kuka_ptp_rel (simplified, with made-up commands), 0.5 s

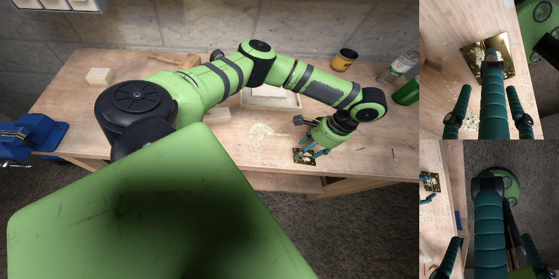R joints 121 41 -99 110 -64 93 -111, 408 -138 280, 0 0 -100, 0 -100 0, 102. L joints 76 21 -88 79 85 -89 26, 491 75 28, -14 0 -99, -52 -85 7, 60. Torso joints 779. Camera 84 55 549, 25 40 -88, 85 -53 0

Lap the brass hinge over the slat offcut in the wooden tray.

R: GRIP(102.0)
L: PTP_REL {A1 -1.06, A2 0.86, A3 1.06, A4 2.07, A5 -0.36, A6 1.98, A7 20.81}
